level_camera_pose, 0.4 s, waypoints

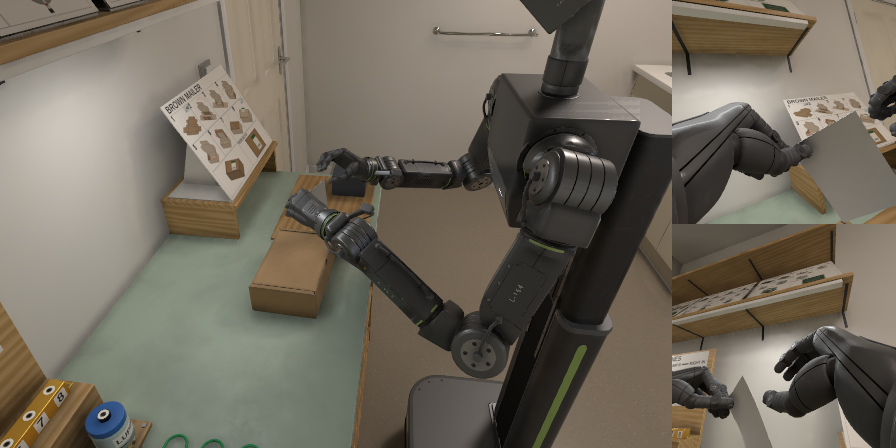R -21 483 930, -66 16 -73, -50 -82 27, 22, tips 15 21 105, 18 56 105, 3 56 105, -10 56 102, -23 57 92. L -84 509 834, -34 51 79, 69 71 -17, 0, tips 33 -34 103, 17 -33 102, 4 -36 103, -10 -38 102, -23 -40 92. Base. Camera 1599, 0 56 83, 100 1 0
R495621483434516427450418527022t500500500i500500500m500500500r500500500l500500500 L479627458466551579569571483000t500500500i500500500m500500500r500500500l500500500 B500500500

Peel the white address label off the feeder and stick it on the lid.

R492624491432541439433430526020t498503499r500499500 L478627457464554576568571482001t481490498i500496501m500499500 B500501500
